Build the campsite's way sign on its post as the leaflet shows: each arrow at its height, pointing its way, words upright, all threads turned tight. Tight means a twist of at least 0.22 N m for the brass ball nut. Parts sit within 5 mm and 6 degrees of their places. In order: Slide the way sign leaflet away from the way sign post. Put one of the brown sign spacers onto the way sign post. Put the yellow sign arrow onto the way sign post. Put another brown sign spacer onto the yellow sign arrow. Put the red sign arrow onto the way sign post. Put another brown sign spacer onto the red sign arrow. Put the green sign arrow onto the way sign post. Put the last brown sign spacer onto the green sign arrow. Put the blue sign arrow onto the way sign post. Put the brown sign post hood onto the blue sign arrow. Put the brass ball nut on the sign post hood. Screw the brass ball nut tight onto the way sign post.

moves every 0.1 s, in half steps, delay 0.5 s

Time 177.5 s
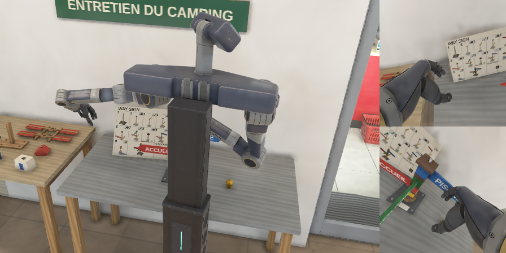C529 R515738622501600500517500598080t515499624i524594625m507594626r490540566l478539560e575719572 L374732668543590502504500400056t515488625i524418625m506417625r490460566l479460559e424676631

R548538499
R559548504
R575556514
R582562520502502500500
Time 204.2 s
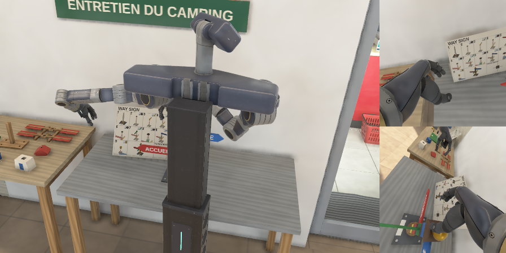C529 R478718651501600499410501544073t522502623i523591626m507591625r490541567l479539560e556700598 L374732668542591502504500400056t515488625i524418625m506417625r490460566l479460559e424676631

R514500512t492492499
R515500508t497491499
R517500506t500490500
R518500504t502489500
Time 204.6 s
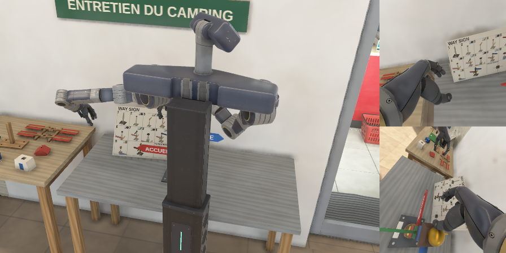C529 R476718655500600500410500545064t516512624i523591626m507591625r490541567l479539560e555698599 L374732668542591502504500400056t515488625i524418625m506417625r490460566l479460559e424676631

R518500500t505489500e512498503
R517500496t507490500e514500501
R516500492t509491500
R517502488t510491500
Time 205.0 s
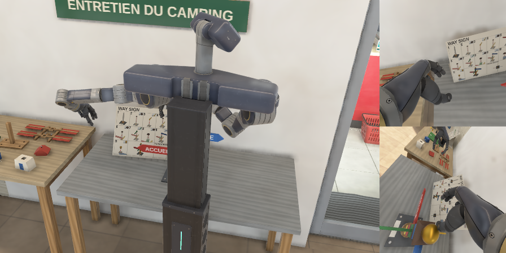C529 R478718658500600500410500544065t507510623i523591626m507591625r490541567l479539560e555697600 L374732668542591502504500400056t515488625i524418625m506417625r490460566l479460559e425676631

R514500483t511492500
R513500480t512494500
Rt513496501
Rt513499501
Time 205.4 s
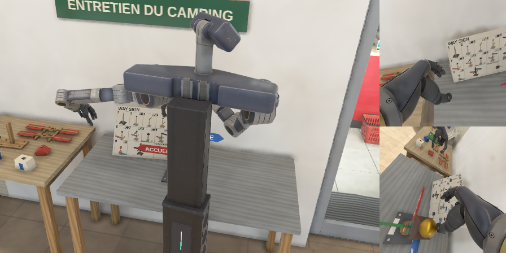C529 R481718659500600500410500544070t507506623i523591626m507591625r490541567l479539560e557697601 L374732668542591502504500400056t515488625i524418625m506417625r490460566l479460559e425676631

Rt512503501
Rt511505501
Rt511506501
R497502485t511507501
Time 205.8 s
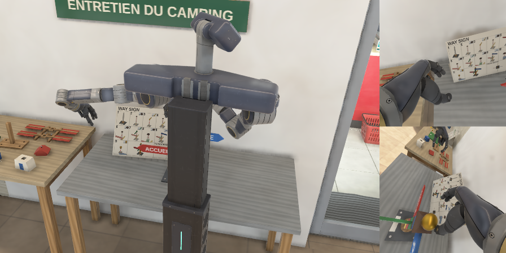C529 R484718658500600500410500544076t510499623i523591626m507591625r490541567l479539560e560699600 L374732668542591502504500400056t515488625i524418625m506417625r490460566l479460559e425676631

R498502481t511508501
R497502477t512508501
R495502476t512509501
R492502475t512510501
R490502475t513511501
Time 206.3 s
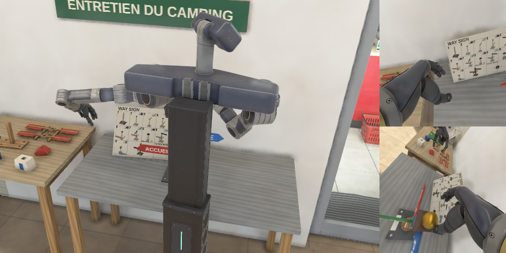C529 R485718658501600500410500544078t512498624i523591626m507591625r490541567l479539560e560698600 L374732668542591502504500400056t515488625i524418625m506417625r490460566l479460559e424676631

R487502478
R484502482t513513501
R481502483
R482502490t505516501
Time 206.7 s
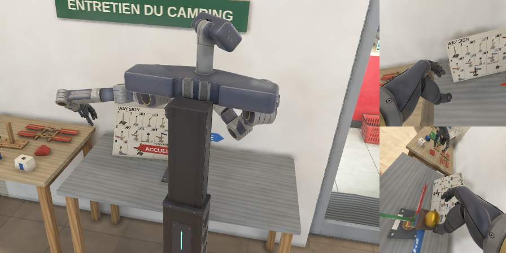C529 R486718656501600501410500544077t512499624i523591626m507591625r490541567l479539560e561700599 L374732668542591502504500400056t515488625i524418625m506417625r490460566l479460559e424676631

R487502495t500515501
R490500498t498513501
R494500499t496508500
R494500499t494504500
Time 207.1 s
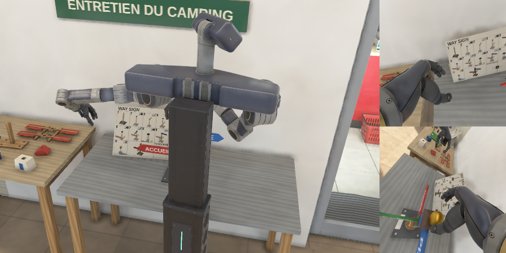C529 R485718653501600500410501544079t520496624i523591626m507591625r490541567l479539560e560701598 L374731668542591502504500400056t515488625i524418625m506417625r490460566l479460559e424676631

R492498500t492501500
R489498502t490499500
R491498504t488497500
R494500507t486495499
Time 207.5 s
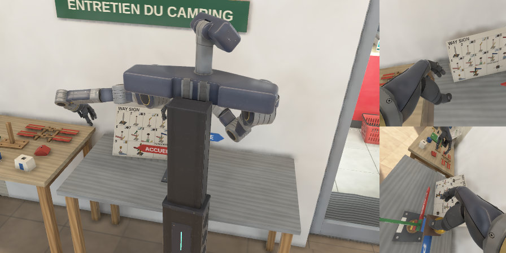C529 R481718651501600500410501544067t528508625i523591626m507591625r490541567l479539560e559701598 L373732668543590502504500400056t515488625i524418625m506417625r490460566l479460559e424676631

R498500510t486495499
R499500512t485495499
R503500515t486494499
R506500516t486492498
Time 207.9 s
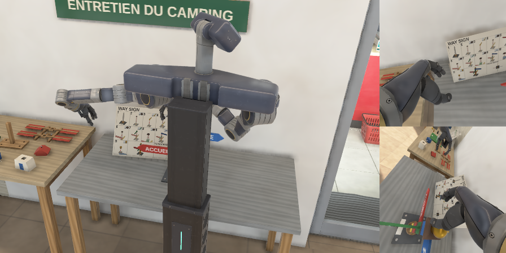C529 R479718651500600500410500544064t524512625i523591626m507591625r490541567l479539560e558700598 L374732668542591502504500400056t515488625i524418625m506417625r490460566l479460559e424676631

R510500517t487491498
R513500513t490488498
R516500510t493487498
R517500508t498486499
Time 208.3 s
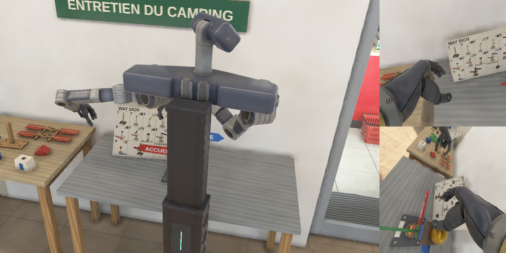C529 R476719653500600500410500544066t519510624i523591626m507591625r490541567l479539560e556699599 L374732668543590502504500400056t515488625i524418625m506417625r490460566l479460559e424676631

R518500504t500485499
R516500500t505487499
R515500497t508489499
R514500495t510492500
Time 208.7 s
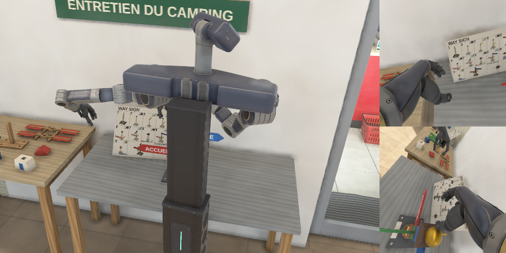C529 R476718656500600500410500544065t508511624i523591626m507591625r490541567l479539560e555697600 L374732668542591502504500400056t515488625i524418625m506417625r490460566l479460559e425676631

R514502493t512494500
R515502489t512497501
R513502487t513499500
R512502484t514499500
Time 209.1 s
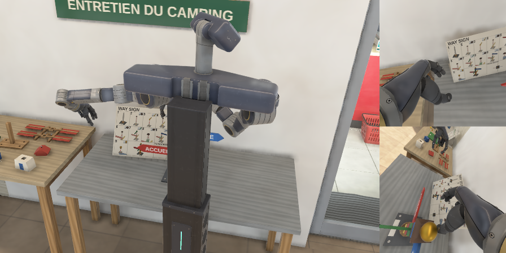C529 R479718659500600500410500544073t504503623i523591626m507591625r490541567l479539560e557697601 L374732668542591502504500400056t515488625i524418625m506417625r490460566l479460559e425676631

R510504482t514499500
R507504479
R504502476
R502502476
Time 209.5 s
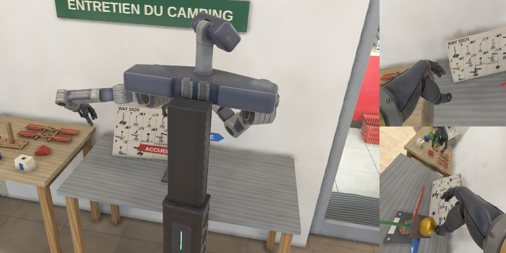C529 R482718659500600501410500544075t508501623i523591626m507591625r490541567l479539560e558697601 L374732668542591502504500400056t515488625i524418625m506417625r490460566l479460559e425676631

R497504477t513501501
R495504476
R493504476t513503501
R491504477t513504500
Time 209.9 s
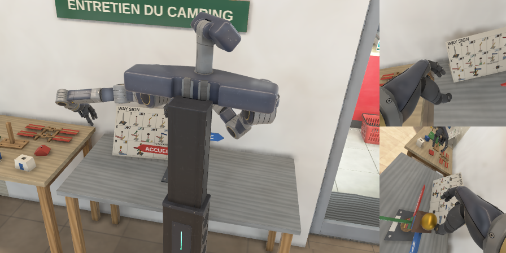C529 R484718658500600501410500544074t510502623i523591626m507591625r490541567l479539560e560699600 L374732668542591502504500400056t515488625i524418625m506417625r490460566l479460559e424676631

Rt513505500
R489504485t513506500
Rt514506501
Rt514507501
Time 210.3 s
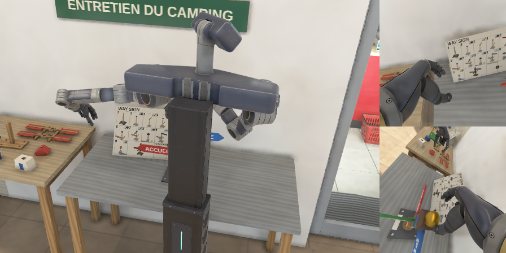C529 R485718656501600501410500544076t510500623i523591626m507591625r490541567l479539560e560700599 L374732668542591502504500400056t515488625i524418625m506417625r490460566l479460559e424676631

R491504486500500502500t510505501i501498500m500497500
R503504480500492502500t506503501i501490500m500489500
R519504474500480502500t505506501i501500500m500499500r500500499
R526504475500468502500t503511501i499500500m500499500r500500497l500500498
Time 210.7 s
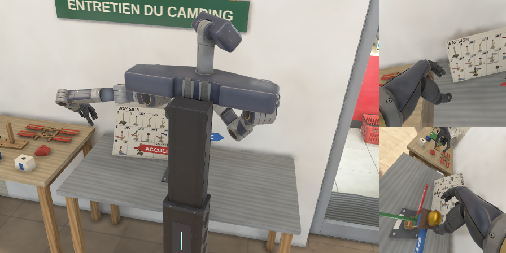C529 R486718655501600500410501544076t510500623i523591626m507591625r490541567l479539560e560700598 L374732668542591502504500400056t515488625i524418625m506417625r490460566l479460559e424676631

R529500482500460502500t500517500i499498500m500497499l501500497
R521500489500458502500r500500497
R509500496500460500500t499500500i500500499m500498500r500500502l500500502
R502498499500474500500t500499500i501496500m500498501
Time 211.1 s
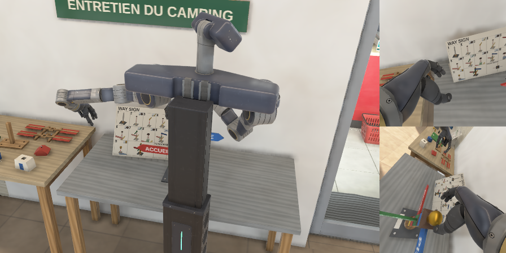C529 R486718653501600500409501540074t512499624i524588626m507587625r490541567l479539560e561701598 L374732668542591502504500400056t515488625i524418625m506417625r490460566l479460559e424676631

Rt500501500i500499500r500500502l500500502
Rt500501500
R501498494t500502500i500499500
Rt500499500i500498500
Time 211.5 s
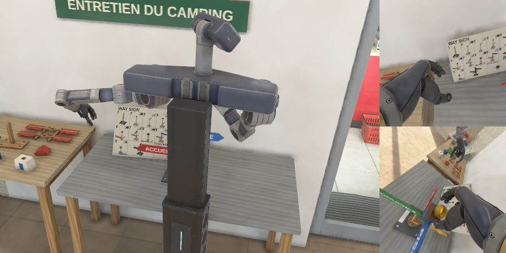C529 R490719650500600501401500514054t515515624i523584626m507583625r490540564l479539557e564701598 L374732668542591502504500400056t515488625i524418625m506417625r490460566l479460559e424676631

Rt500503500i500497500m500496500
Rt500504500i500495500m500495500
Ri500495500m500495500
Rt500504500i500495500m500495500
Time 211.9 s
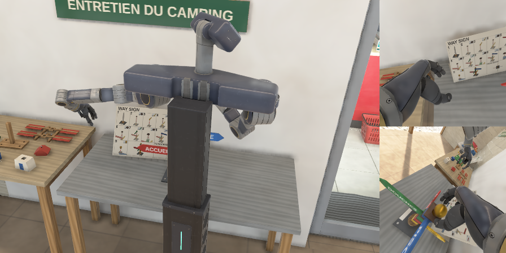C529 R490719650500600500400500502052t515515624i523582626m507581625r490540566l479539560e564699600 L374732668542591502504500400056t515488625i524418625m506417625r490460566l479460559e424676631

R500498498500502500500t500504500i500494500m500495500
Rt500504500i500494500m500495500
Rt500499500i500494500m500495500
Ri500494500m500495500
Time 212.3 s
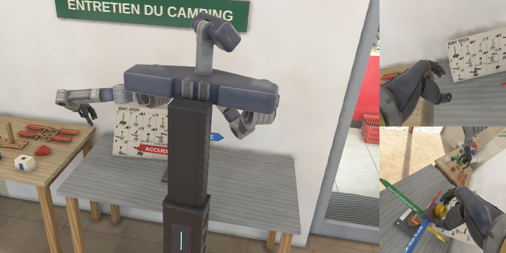C529 R491719650500600500400500502047t515516624i523579626m506578626r490540566l479539559e564699600 L374732668542591502504500400056t515488625i524418625m506417625r490460566l479460559e424676631

R501500496500502500500i500494500m500499500
R503500497500512500500t501515497i499493498m500494497r500500499l500500499
R503498497500522500500t502531492i498487496m499487495r500500497l500500498
R503498497500528500500t503534490i498485495m499485494l501500497
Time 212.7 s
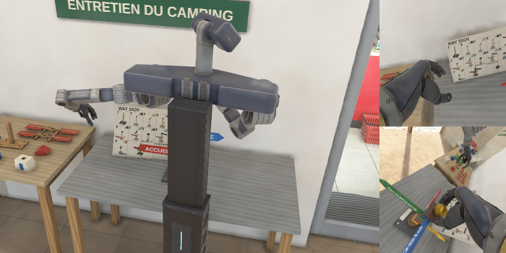C529 R491719650500600500400500503038t515519625i523572626m506572626r490540566l479539559e564699600 L374732668542591502504500400056t515488625i524418625m506417625r490460566l479460559e424676631

R502496499502532500500t504530491m499486495r500500497
R500496498502534500500t506533489i498484495m500484494r500500497l501501497
R500494498500534500500t506536486i497482493m500482492
R500494498500532500500t507537485i497481493m499481492r500500497l500500498
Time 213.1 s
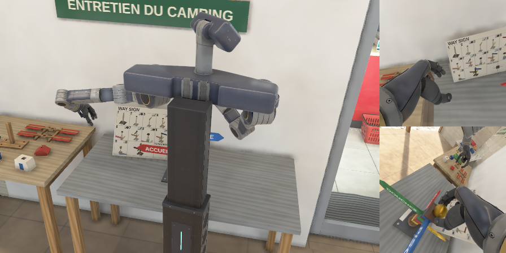C529 R490719650500600500400500507034t515519624i524567626m506569625r490540566l479539559e564700599 L374732668543590502504500400056t515488625i524418625m506417625r490460566l479460559e424676631

R500494498502532500500r500500497l500500498
R502494499502532500500l500500498
R502494500500534500500
R502494500500534500500t510537485r500501498l500501498
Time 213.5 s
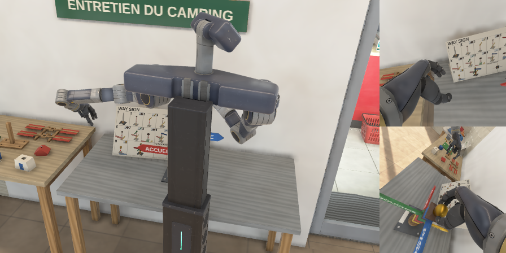C529 R491719650500600500404500529030t513523624i524567625m506568625r490540562l479539556e565703596 L374732668542591502504500400056t515488625i524418625m506417625r490460566l479460559e424676631

R502494500502532500500
R502494500502522500500
R500492498t511536486i496481493r499501499l500501499
hold
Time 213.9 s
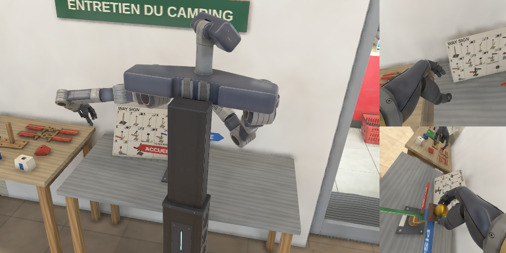C529 R491719649500600500414500551029t512524624i525567625m505568625r490540559l479540553e564706593 L374732668542591502504500400056t515488625i524418625m506417625r490460566l479460559e424676631

Rt512536486r499501499
hold
R500492498500512500500
R500492498500526500500t513536485r500501500
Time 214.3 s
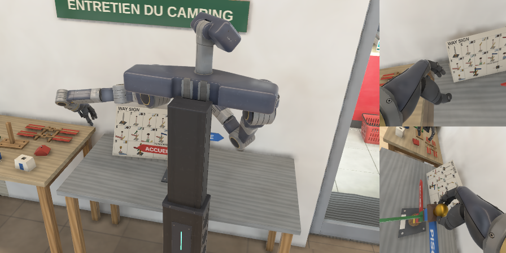C529 R491720650500600500427500568028t511524623i525566625m505567625r491541557l479541551e563708591 L374732668542591502504500400056t515488625i524418625m506417625r490460566l479460559e424676631

R500492498502532500500
R500492498502530500500
R500490498502520500500t514536485i496480493
hold
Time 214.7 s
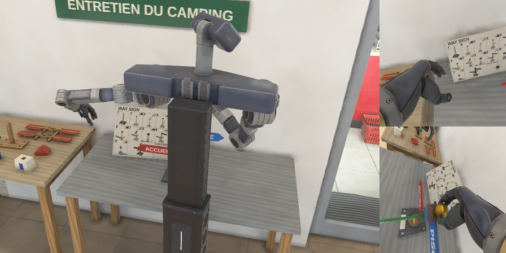C529 R491720650500600500427500569028t511524623i525566625m505567625r490542556l478541551e563708591 L374732668542591502504500400056t515488625i524418625m506417625r490460566l479460559e424676631

hold
Rt516536485i496480492
R500490498500504498500
R500490498500512498500
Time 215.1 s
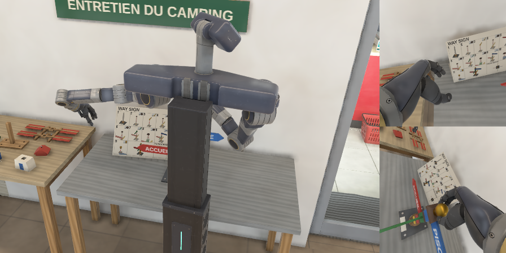C529 R491720650500600500442500582027t510525623i525566625m505567625r490543556l478541551e561709590 L374732668542591502504500400056t515488625i524418625m506417625r490460566l479460559e424676631

R500490498500520500500
R500490498500524500500
R500490498502526500500t516537484e491492510
R500490498502518500500e494492509
hold
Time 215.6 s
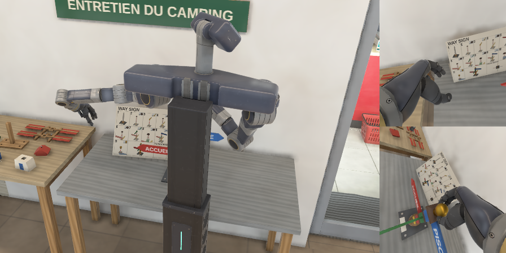C529 R491720650500600500444500583027t511524623i524566625m505567625r490543556l478541551e561709590 L374732668542591502504500400056t515488625i524418625m506417625r490460566l479460559e424676631

hold
Rt504534486i497482493
R504488499500504500500t502528491i498486495m501486494
R504486499t501511497i499494498m500494498
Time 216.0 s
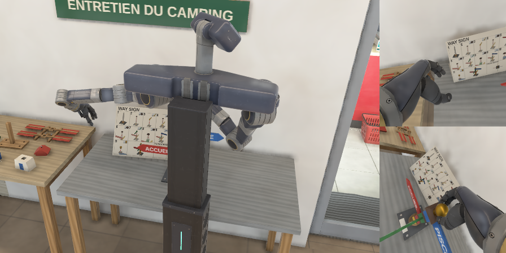C529 R491720650500600500456500590027t511524623i524566625m505567625r490543556l478541551e560708590 L374732668542591502504500400056t515488625i524418625m506417625r490460566l479460559e424676631

Rt500499500i500501500m500501500
R504486499t500498500i500502500m499502500
R505486497t500498500i500503500m500503500
Rt500499499i500503500m500503500
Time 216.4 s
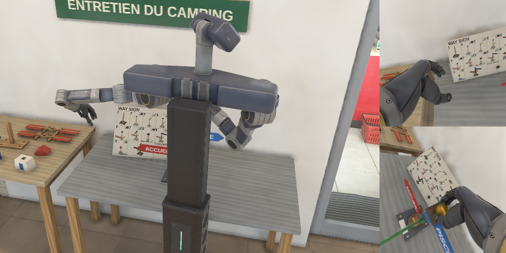C529 R490720650500600501458499591025t523526623i523565624m505566625r490543556l478541551e560708590 L374732668542591502504500400056t515488625i524418625m506417625r490460566l479460559e424676631

R503498497t496492500i500511501m501511500r500499504l501498502
Rt494482500i500523500m501519500l500498505
R501496496t494484500i500520500r500497505l500499504
R501482494t496490500i500510500m501510500r500499505l500501504
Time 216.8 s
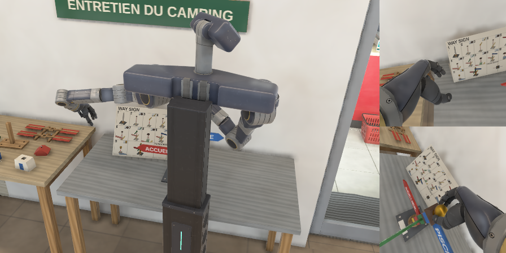C529 R490718650500600501460499592033t523520624i524568625m504569625r490543556l478541551e559708590 L374732668542591502504500400056t515488625i524418625m506417625r490460566l479460559e425676631

R501466494t497497500i500501500r500499505l501500504
R506444485r500501503l501499504
R511428470r500500502
R523444440r500500501
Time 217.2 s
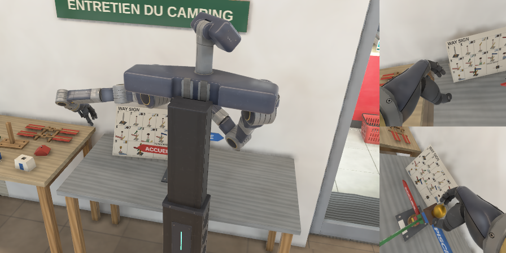C529 R491718650500600500460500592059t519510624i524584626m505583625r490541560l478539554e559707591 L374732668542591502504500400056t515488625i524418625m506417625r490460566l479460559e424676631

R534474411
R538494400
R538498402
R533500415
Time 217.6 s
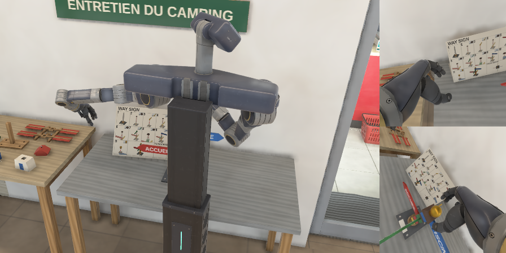C529 R491708648500600501460499592071t515504624i524589625m506589625r490540565l479539559e558705594 L374732668542591502504500400056t515488625i524418625m506417625r490460566l479460559e424676631

R526502434
R519502453
R513500470
R506500483
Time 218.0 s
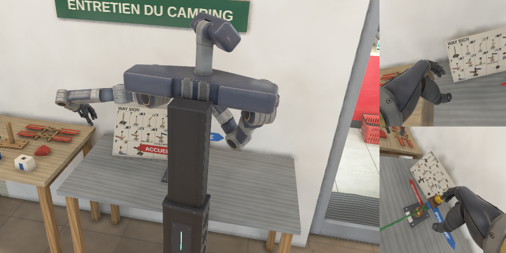C529 R498703630499600501460499592071t515504624i524589625m506589625r490540566l479539559e559708590 L374732668542590502504500400056t515488625i524418625m506417625r490460566l479460559e424676631

hold
hold
hold
hold
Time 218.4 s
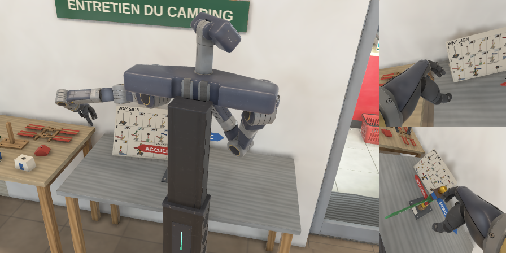C529 R503703618500600501460499592071t515504624i524589625m506589625r490540566l479539559e561713585 L374732668542591502504500400056t515488625i524418625m506417625r490460566l479460559e424676631

hold
hold
hold
hold
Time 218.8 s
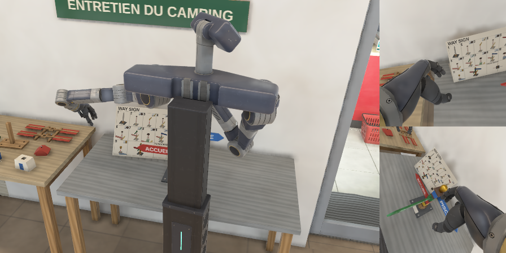C529 R503703617500600500460500592071t515504624i524589625m506589625r490540566l479539559e561713584 L374732668542591502504500400056t515488625i524418625m506417625r490460566l479460559e424676631

hold
hold
hold
hold
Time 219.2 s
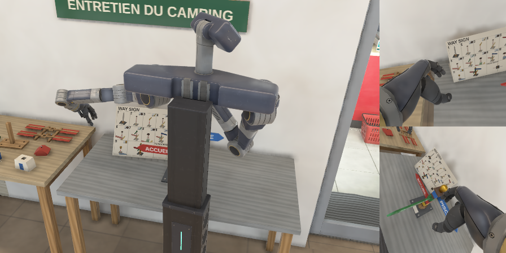C529 R503703617500600500460500592071t515504624i524589625m506589625r490540566l479539559e561713584 L374732668542591502504500400056t515488625i524418625m506417625r490460566l479460559e424676631

hold
hold
hold
hold
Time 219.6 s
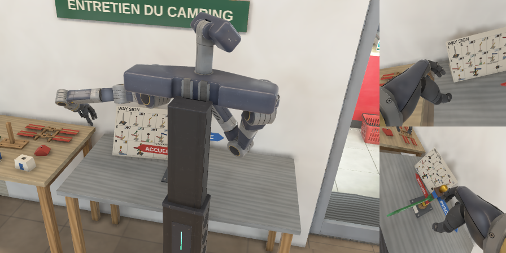C529 R503703617500600500460500592071t515504624i524589625m506589625r490540566l479539559e561713584 L374732668542591502504500400056t515488625i524418625m506417625r490460566l479460559e424676631

done
